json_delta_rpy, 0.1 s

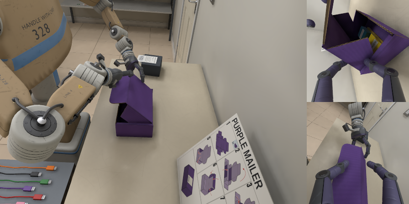R 337 14 201, 28 78 -56, 87 5 50, 44, tips 0 -30 146, 0 30 147. L 399 108 110, 42 -82 -40, -38 25 -89, 39, tips 0 24 144, 0 -32 146. Base. Camera 460 -692 702, 1 75 -66, 100 4 6

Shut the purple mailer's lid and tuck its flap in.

{"right": {"position": {"x": -0.6, "y": -0.5, "z": -3.3}, "rotation": {"roll": 0.3, "pitch": -3.3, "yaw": 0.3}, "grip": 0.36}, "left": {"position": {"x": -0.4, "y": -0.8, "z": -0.1}, "rotation": {"roll": 0.1, "pitch": 0.3, "yaw": 0.1}, "grip": 0.33, "index": {"index_x": 0.0, "index_y": -1.7, "index_z": 0.0}}}
